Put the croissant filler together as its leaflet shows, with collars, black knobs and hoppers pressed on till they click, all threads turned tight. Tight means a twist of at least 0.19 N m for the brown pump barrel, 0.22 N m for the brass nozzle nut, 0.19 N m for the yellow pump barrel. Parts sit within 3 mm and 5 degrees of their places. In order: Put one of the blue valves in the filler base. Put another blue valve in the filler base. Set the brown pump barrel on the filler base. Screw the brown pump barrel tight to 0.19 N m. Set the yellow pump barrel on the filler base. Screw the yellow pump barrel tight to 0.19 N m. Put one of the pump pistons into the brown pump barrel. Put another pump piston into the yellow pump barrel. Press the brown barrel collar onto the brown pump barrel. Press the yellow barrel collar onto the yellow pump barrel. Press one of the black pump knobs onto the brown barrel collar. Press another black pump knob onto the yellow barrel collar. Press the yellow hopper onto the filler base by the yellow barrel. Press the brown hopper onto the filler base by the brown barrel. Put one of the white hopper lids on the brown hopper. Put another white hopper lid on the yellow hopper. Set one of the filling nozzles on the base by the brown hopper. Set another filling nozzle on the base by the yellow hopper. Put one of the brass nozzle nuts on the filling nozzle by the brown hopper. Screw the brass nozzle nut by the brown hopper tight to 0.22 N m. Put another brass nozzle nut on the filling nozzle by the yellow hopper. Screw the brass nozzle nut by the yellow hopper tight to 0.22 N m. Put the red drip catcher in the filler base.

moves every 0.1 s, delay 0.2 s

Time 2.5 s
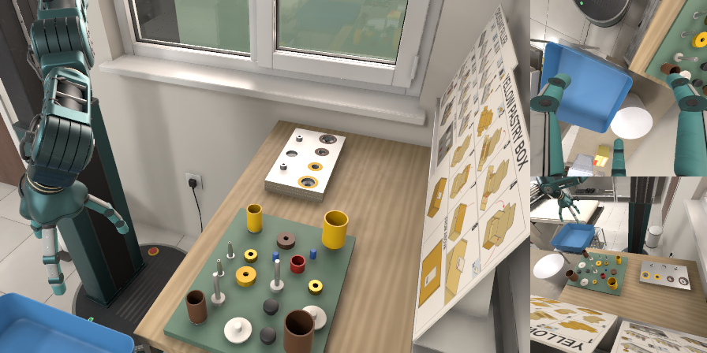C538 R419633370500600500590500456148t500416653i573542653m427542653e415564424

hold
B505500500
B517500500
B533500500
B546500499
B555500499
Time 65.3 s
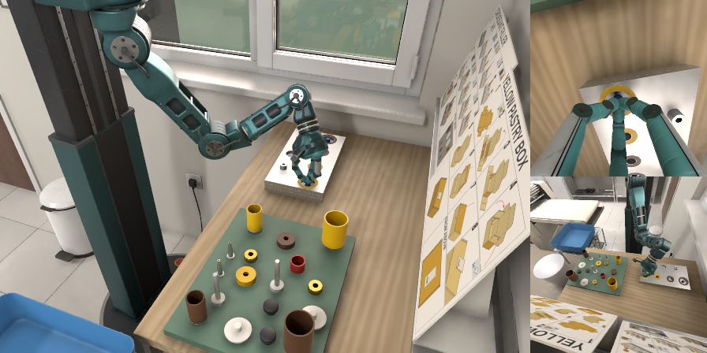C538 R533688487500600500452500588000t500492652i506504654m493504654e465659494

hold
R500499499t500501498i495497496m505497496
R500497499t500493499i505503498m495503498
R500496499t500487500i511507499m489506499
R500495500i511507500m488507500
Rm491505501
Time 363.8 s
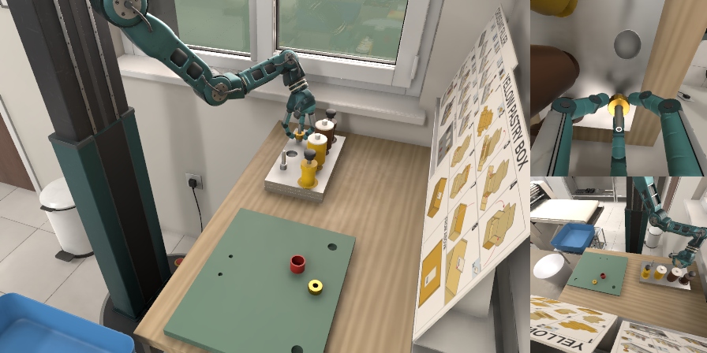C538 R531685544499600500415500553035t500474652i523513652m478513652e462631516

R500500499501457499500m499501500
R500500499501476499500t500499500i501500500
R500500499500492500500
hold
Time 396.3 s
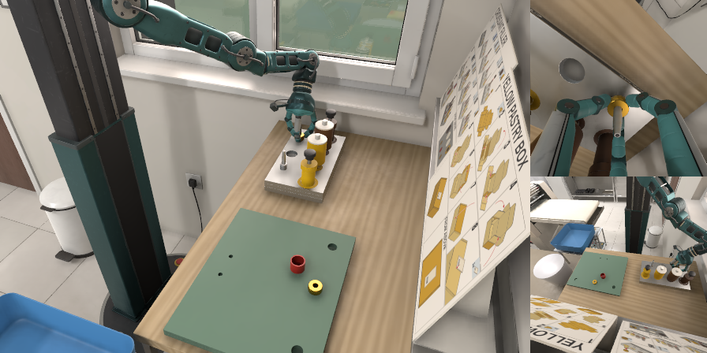C538 R530686544500600500524500597026t500478652i518510652m481511651e482607527

R500499499500483500500t500499500i501500500m499500500
R500499500500467500500t500499500
R500499500500457500500t500498500i501501500m499501500
R500500500500452500500t500498499i501501499m498501499
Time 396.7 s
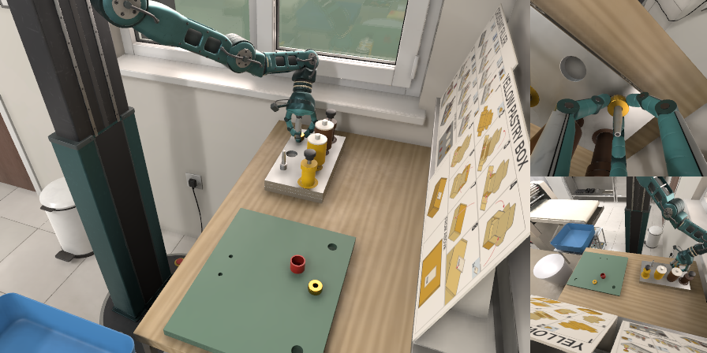C538 R530686544500600500508500600030t500476652i520511652m480512652e477614525

R499501500500450500500t500498499
R499501499500449500500i501500499m498501500
R499500499500449499500t500500501
R500500499501449499500t500501500
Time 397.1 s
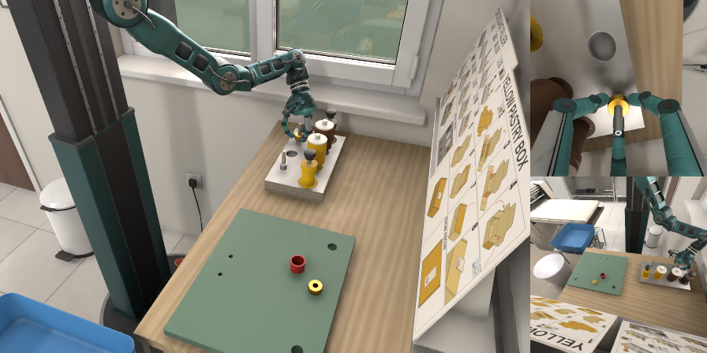C538 R530686544499600500443500582034t500474652i521512652m478513651e466627519

R500500499500450500500t500500501i501501500
R500500499500450500500t500499500i502501501
R500500499500462499500m499501501
R500500500500481499500t500499500
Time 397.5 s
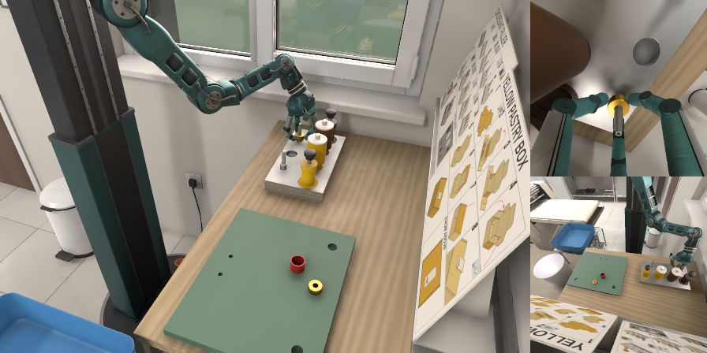C538 R530686544499600500403499523035t500474652i522513652m477513652e458635511

R500500500
hold
Rm501500500
Rt500504500i496498500m505497500
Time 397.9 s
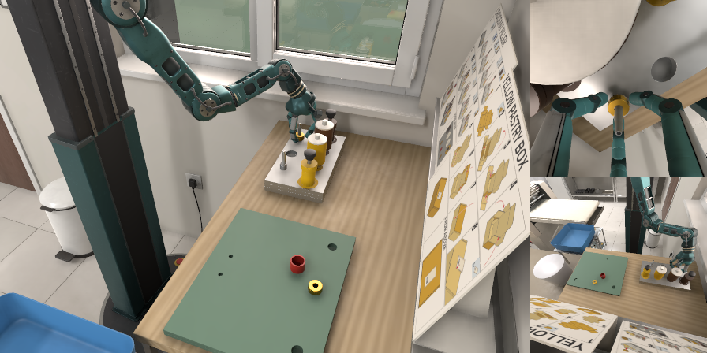C538 R530686544500600500400500497038t500473652i523513652m476514653e457636509

R500500499500501501500
Rt500504500i496498500m505497500
R500500500500501500500i496497500m501500500
R500500500500513500500t500501500i499499500m503499499
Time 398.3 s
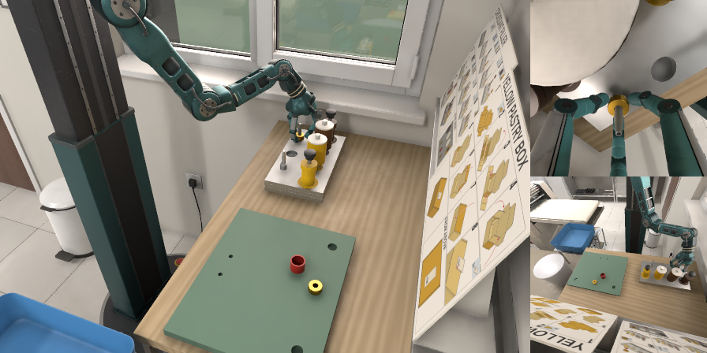C538 R530686544500600500400500498032t500475652i521512652m479512653e457636509

R500500500500533500500t500511496i485492493m516491492
R500500500500546500500t500519491i477487486m526485485
R500500500500550500500t500520490i477487485m525485484
R501499500500551500500t500522488i475485483m527484482
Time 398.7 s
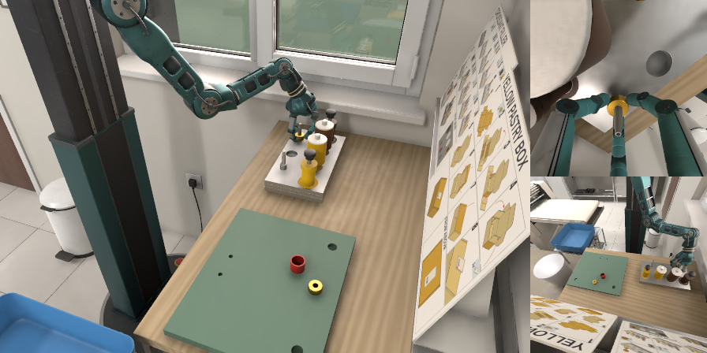C538 R530686544499600500404499528028t500477652i518511652m481511653e460634513

R501499500499551500500t500519490i477487485m525485484
R501499500499550500500t500520490
R501499500500551500500t500522489i474485483m528483481
R501499500500547500500t500525487i471483480m531482478
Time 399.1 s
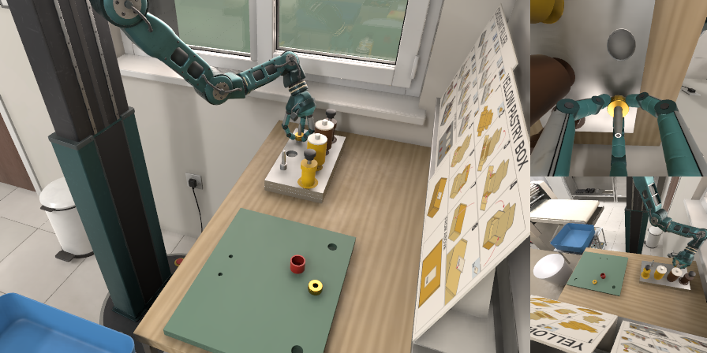C538 R530686544500600500447500585027t500478652i518510652m481511652e469624521

R500499499500542500500t500526486i469482478m532481477
R501499499500537500500m532481477
R500499499500524500500m532481477
R500498499500510500500
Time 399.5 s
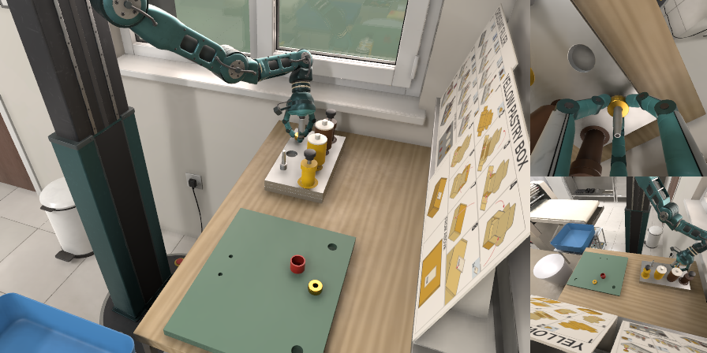C538 R530686544500600500509500600026t500478652i518510652m481511652e480610526

hold
hold
Rt500521490i475485484m527484483
R500499499501497500500t500508497i490494495m511493495
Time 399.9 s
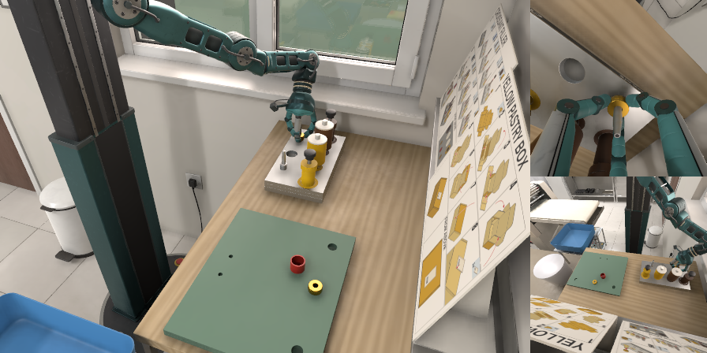C538 R530686544500600499524501597026t500478652i518510652m481511652e482607527

R500499499501483500500t500499500i500500501m500500501
R500499499501468500500t500499500i501500500m499501500
R500499500500458500500t500498500i501501500m499501500
R500500500500453500500t500498500i501501499m499501499
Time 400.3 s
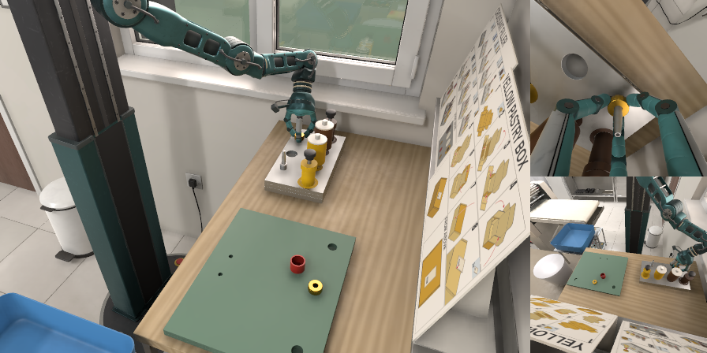C538 R531686544500600500502500600030t500476652i520512653m480512653e478614525

R500501500500450500500t500497500i501501499m498501499
R500501500500449500500t500498499
R499500500500449499500t500500499
R499500499501449499500t500501500
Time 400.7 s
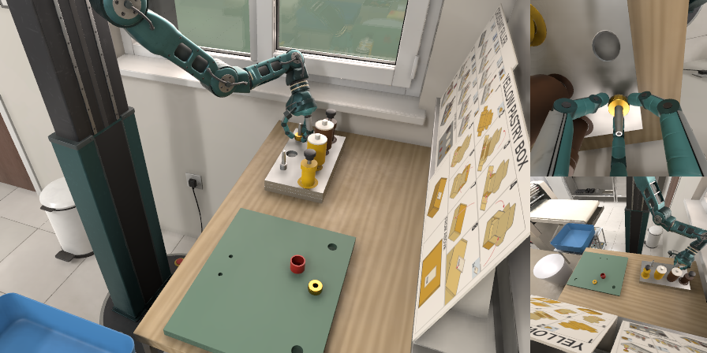C538 R531686544499600500437499578035t500473652i522513652m478513652e466627519

R499500499501449500500i501500500
R500500499500449500500t500499500i501501500m499501500
R501500499500460499500t500499500
R501500499500480499500i501501500
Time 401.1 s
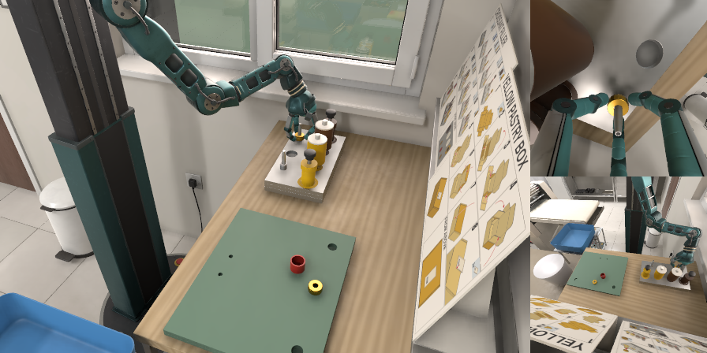C538 R530686544499600500401499516036t500474652i522513652m477513652e458635511

R500500500t500499501
hold
hold
Rt500505500i497498500m504498500
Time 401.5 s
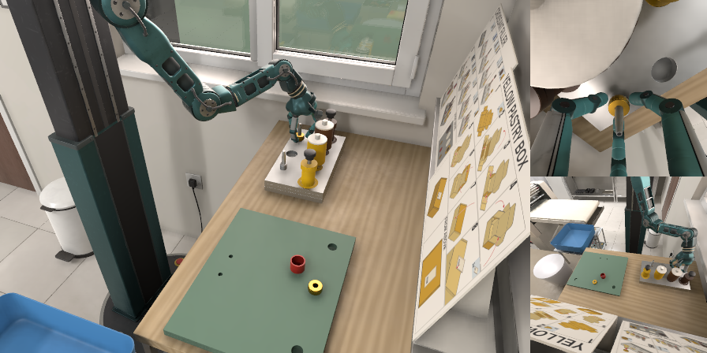C538 R531686544500600500400500498038t500473652i523513652m476514652e457636509

hold
R500501499500501501500t500505500
R500501500500504501500t500501500i497498500m504498500
R499500500500520500500i497498500m499500500
R499500500500536500500t500501499i501500500m501500500
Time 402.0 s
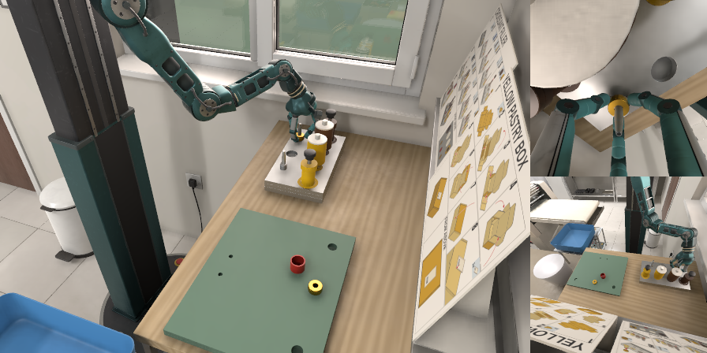C538 R531686544500600500400500498032t500476653i521512652m479512652e457636509

R500500500500545500500t500514494i487492493m514492493
R500500501499547500500t500526487i474485483m528483482
R500500501499547500500t500533481i465480473m537478471
R500499500500547500500t500531482i466480475m536479473
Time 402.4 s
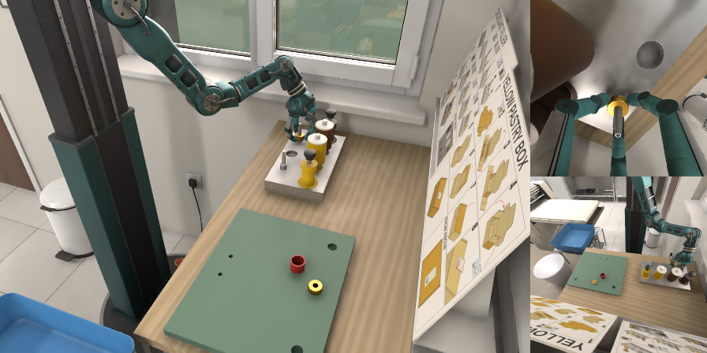C538 R530686544499600501409499540030t500476652i520511652m479512652e460633514

R500499500500547500500
R500499500500548500500
R500499500500548500500
R501499500500545500500
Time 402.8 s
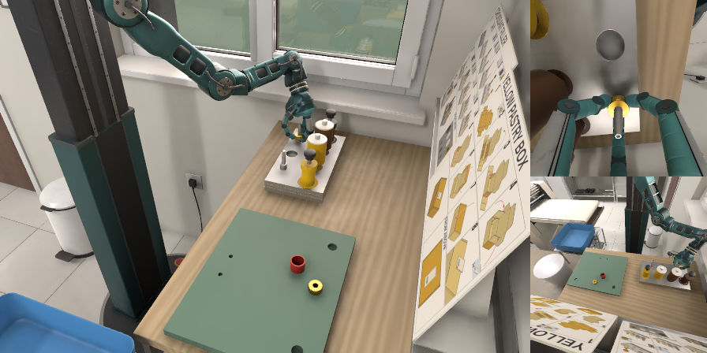C538 R530687544500600500462500592026t500479652i518510651m481511651e471621523

R500498500500533501500
R500498499500520501500
R500499500500511500500
R500499500500506500500
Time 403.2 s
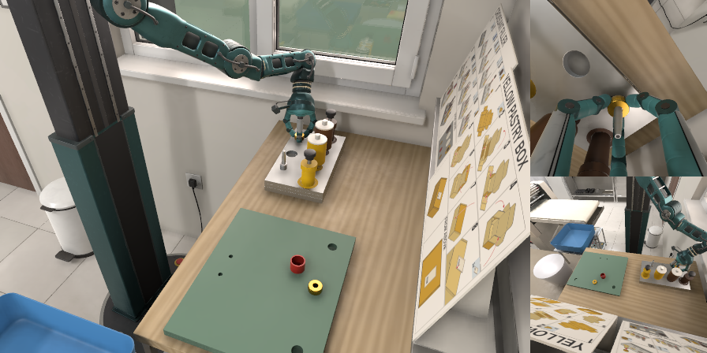C538 R530687544500600500513500599026t500479652i518510651m481511651e480611526

hold
R500498500500501500500
hold
hold
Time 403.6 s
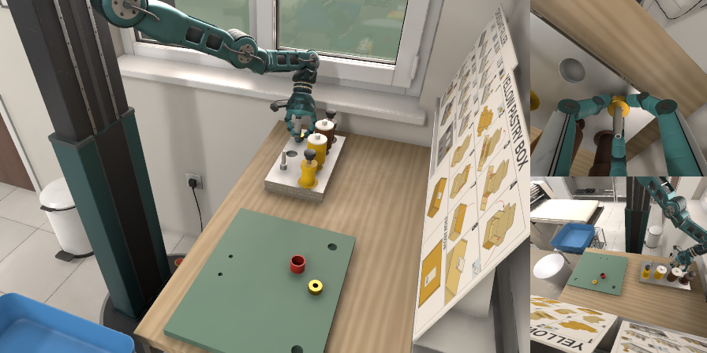C538 R530687544499600500524500597026t500479652i518511651m481511651e483605527

hold
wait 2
R501497500
hold
hold
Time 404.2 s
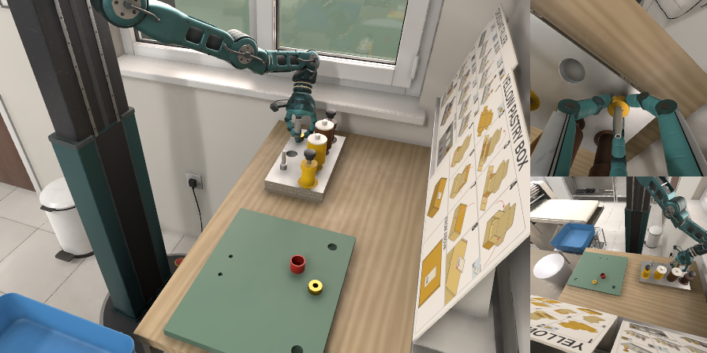C538 R530687544499600500524500597026t500479652i518511651m481511651e483605527

Rt500523488i473484483m527483482
R501497500500497500500t500508497i490494496m510494496
R501497500501483500500t500499500i501500500m499500500
R500497500501469500500t500499500
R500498500500460499500t500499499i501500499m498501499
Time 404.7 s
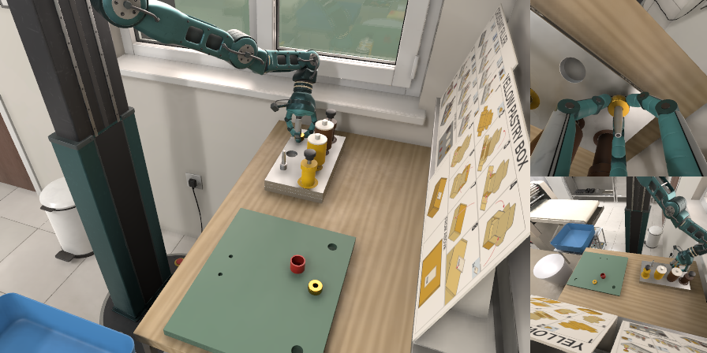C538 R531686544499600500515500599029t500477652i520511652m481511652e481609527

R499500500500452499500t500499499i501500499m498501500
R499502500500447500500t500499499
R499502499500444500500
R499501499500444499500t500499500
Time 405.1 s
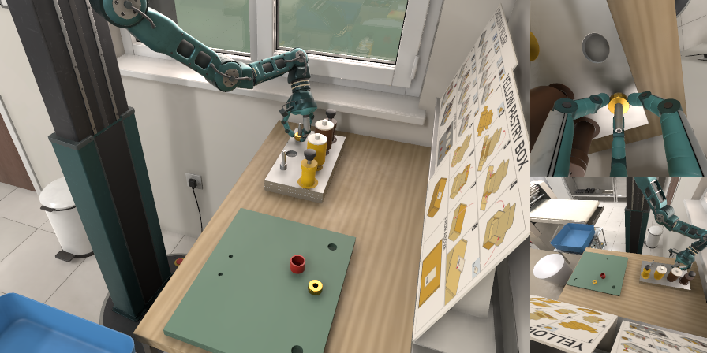C538 R531686544499600501451499587033t500475652i522513651m479512652e469624521

R499500499500444499500
R500499499500451499500t500500501
R501499499500471499500t500501500
Rt500501500
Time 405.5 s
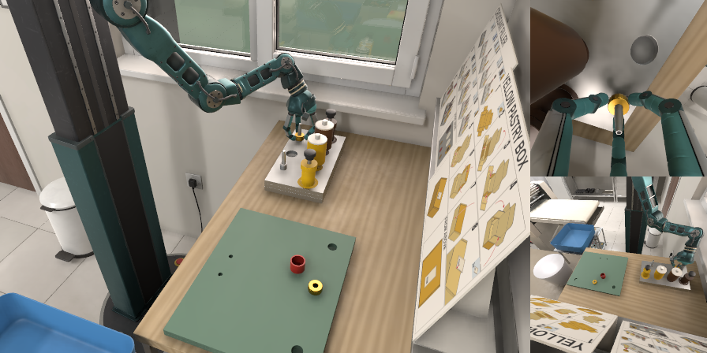C538 R531686544500600500407499536034t500474652i522513651m478512652e461633514

Rt500499500m499501500
R499501500i501500500
R499501500t500503501i499499501m502499501
R499502500i502501501
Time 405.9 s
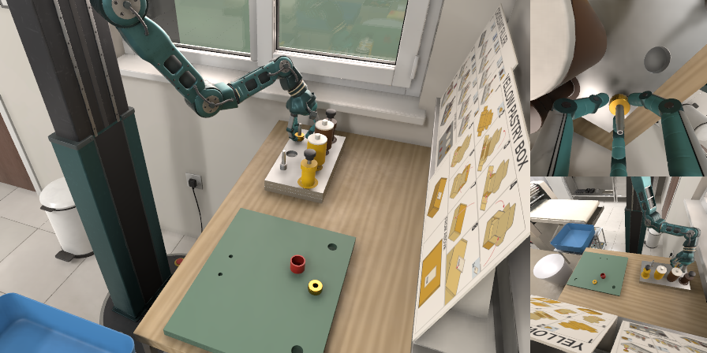C538 R531686544500600500402500520035t500474652i522513651m478513652e458635512

R499503499500500501500t500505500m503498500
Rt500506500m505497500
R500501500500507500500t500503499i499499500m502499499
R499500500499525500500t500514493i483490492m517490491
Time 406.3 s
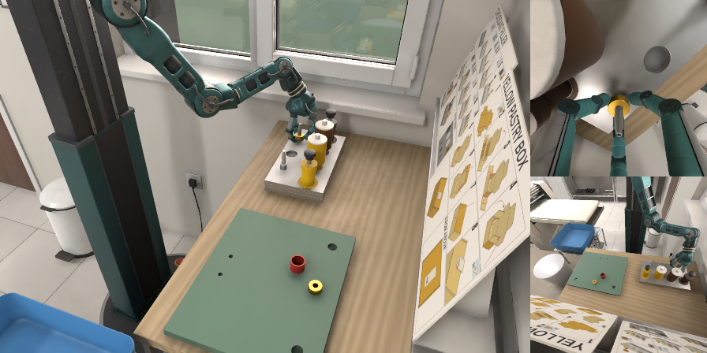C538 R531686544500600500402499520033t500477653i523513652m479512653e458635511

R498500500499542501500t500525485i469482480m531482478
R499500500500550500500t500536476i461478468m540477465
R499499500500552500500t500535477i463479470m539477466
R499498500499552500500t500534478i464479471m539477467
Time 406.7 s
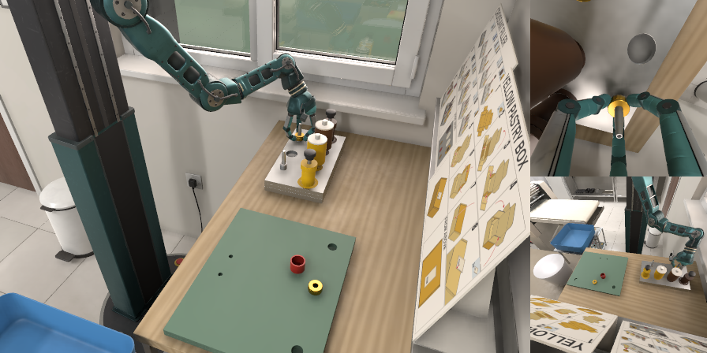C538 R531687544499600500418499557027t500479652i519511651m482511652e461632515

R499498500499553501500
R499498500500553500500
R499498500500548500500
R498498502500534501500t500531480i461478470m539477467
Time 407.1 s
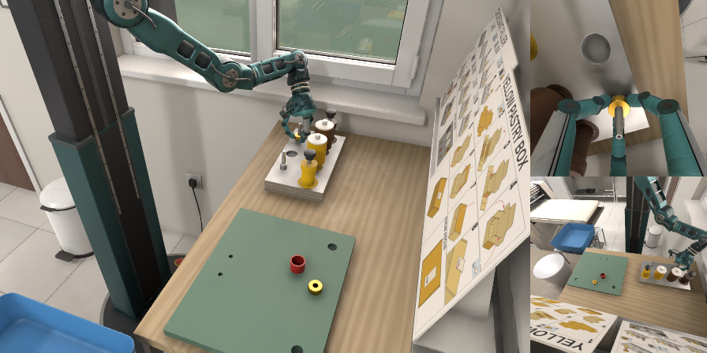C538 R531687543500600500487500599026t500481651i521512651m482510651e475617524

R498498502500520501500
R498498502500511501500
R498498501500507500500
hold
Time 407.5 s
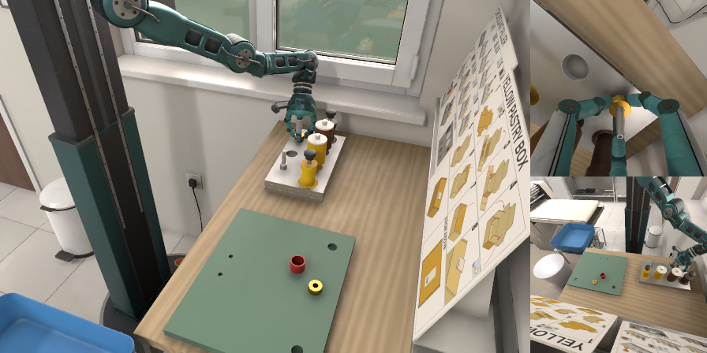C538 R531687543500600500519500598026t500481651i520512651m482511651e481608527

hold
R499499500500500500500
hold
hold
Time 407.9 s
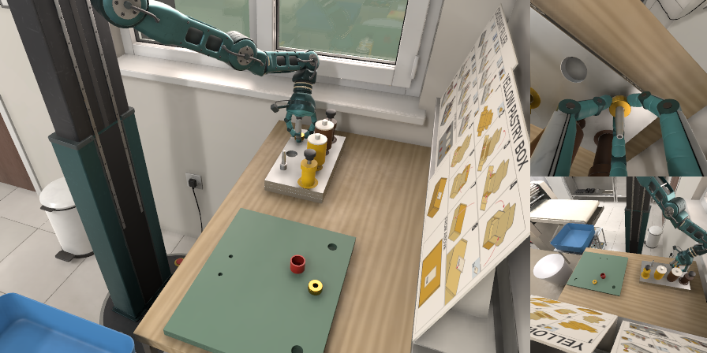C538 R531687543500600499522501598026t500481651i520512651m482511651e482607527

hold
hold
R500500500500500500500
hold
hold
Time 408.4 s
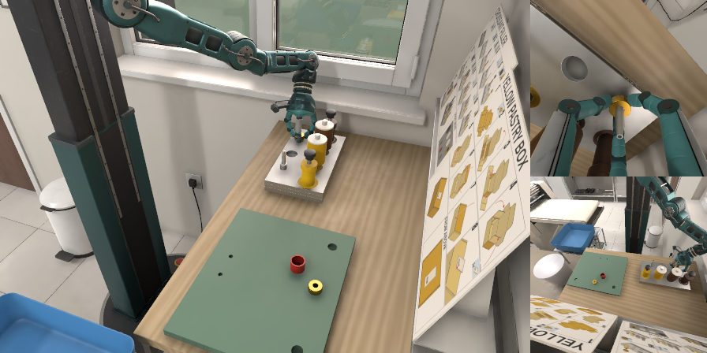C538 R531687543500600499520501598026t500481651i520512651m482511651e482606527

hold
R499499500501504500500t500520490i474486485m527485483
R499498501501505501500t500504498i495497498m505497498
Rt500499500i501500500m499500500
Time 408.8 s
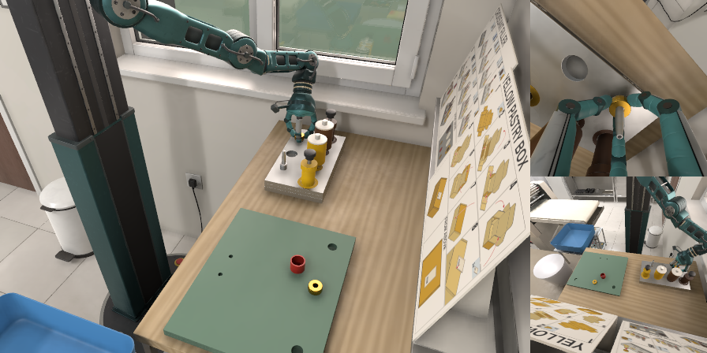C538 R531687544500600499520501598026t500480651i520512651m482511651e483606528

R499499501500503500500t500499500
Rt500499500i501501500m499501500
Rt500499500i501501500m499501500
Rt500494500i505503501m495503500
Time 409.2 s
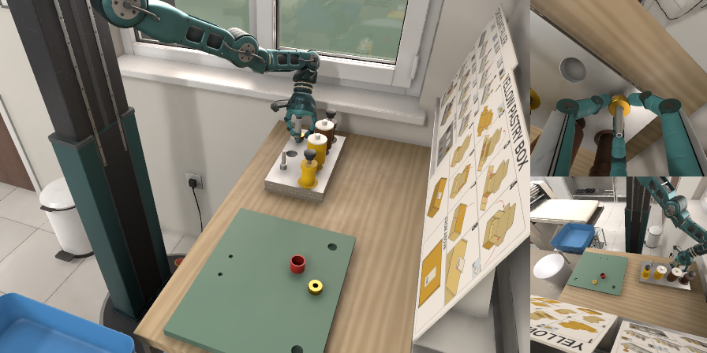C538 R531686544500600500524500597032t500477652i522513651m479512652e483605528

Rt500492500i505503501m494504500
R499501500m495503500
Rt500497500i501501500
R499501500
